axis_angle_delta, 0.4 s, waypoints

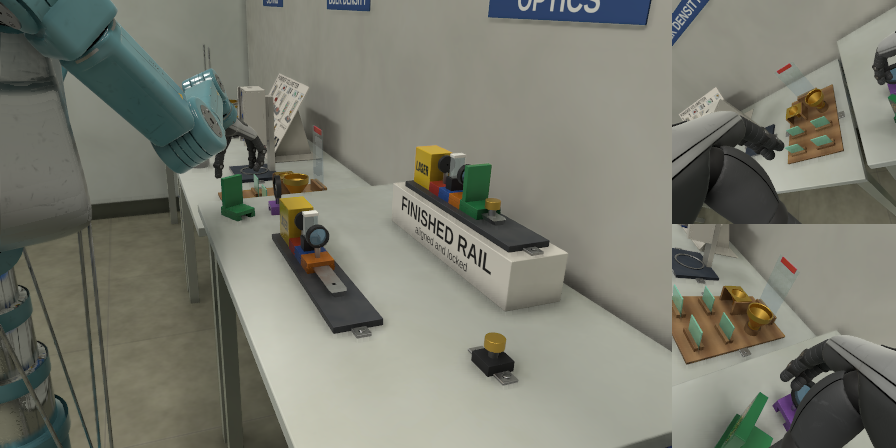R 557 35 113, 1 19 -98, 100 -6 0, 81, tips 15 -1 124, 21 95 125, 4 95 125. L 453 251 261, 0 0 -100, -100 0 0, 96, tips 15 12 123, 21 -106 124, 4 -106 125. Base. Camera -260 -945 466, 71 60 -36, 65 -76 1

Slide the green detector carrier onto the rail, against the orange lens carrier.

right position: 0.0 0.0 -1.6; rotation: 0.89 -0.34 -0.31 0.1; gripper: 7.1; thumb: 0.1 0.5 0.0; index: 0.0 -0.5 0.0; middle: 0.0 -0.5 0.0
left position: 0.0 0.0 0.0
base: 0.0 0.0 0.0
